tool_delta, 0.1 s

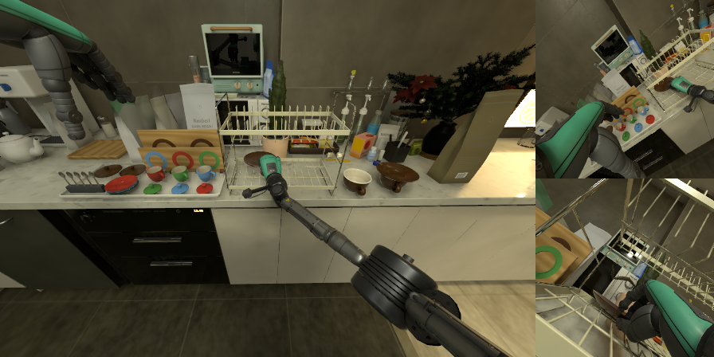R -21 389 633, -18 54 82, -11 -84 53, 0, tips 15 35 124, 23 50 124, 2 50 124, -10 40 59, -21 40 53. L -250 75 282, 0 99 17, 0 17 -99, 96, tips 15 12 123, 21 -106 124, 4 -106 125, -13 -107 122, -28 -104 102. Base. Head 0 30. Camera 472, 0 58 81, 100 0 0

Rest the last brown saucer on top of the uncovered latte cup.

R499500500499500500501t502521492i498494497m503491495r500501499l500500499 L500500500 B500500500 E500500
